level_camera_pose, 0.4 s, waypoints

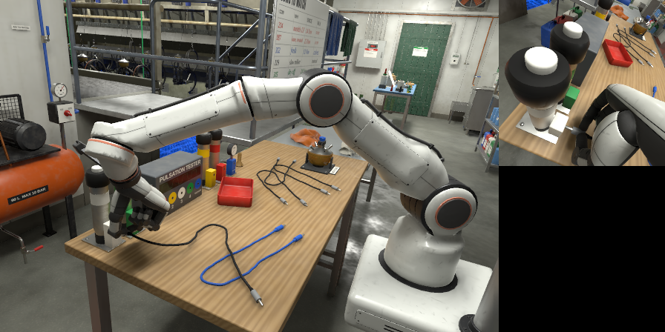R -274 479 722, -28 96 -9, 50 22 84, 0, tips 24 52 154, 26 78 157, 10 64 89, -15 61 79, -31 59 73. Base. Camera 531, 3 35 94, 100 -8 0
R432620430472596491550522584000t500500500i500500500m500500500r500500500l500500500 B500500500

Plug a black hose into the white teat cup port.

R431621431472596491550522584000t505528483i506474483l501499501
